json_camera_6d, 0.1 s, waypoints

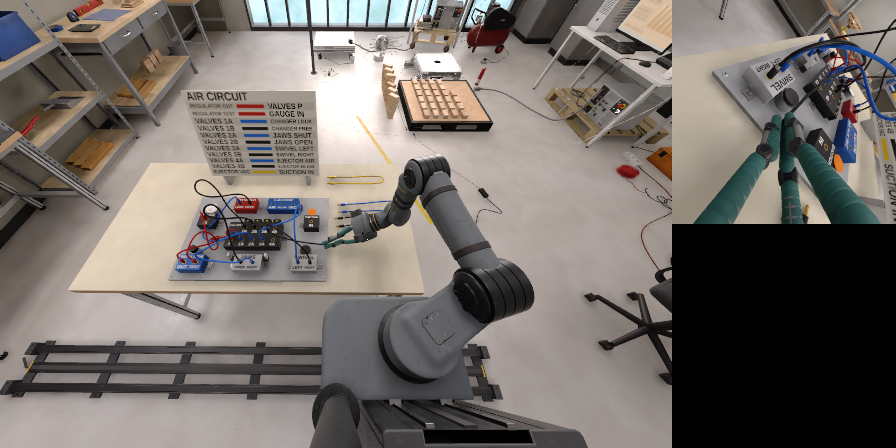R -38 78 887, -85 39 36, -51 -40 -77, 7. Base. Head 0 57. Camera 841, 0 -54 -84
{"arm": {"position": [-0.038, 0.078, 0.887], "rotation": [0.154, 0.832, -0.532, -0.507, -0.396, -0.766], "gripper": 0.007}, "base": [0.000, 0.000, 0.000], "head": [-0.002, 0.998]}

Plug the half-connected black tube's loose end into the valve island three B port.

{"arm": {"position": [-0.018, 0.077, 0.888], "rotation": [0.246, 0.811, -0.531, -0.498, -0.364, -0.787], "gripper": 0.000}, "base": [0.000, 0.000, -0.001], "head": [-0.002, 0.998]}
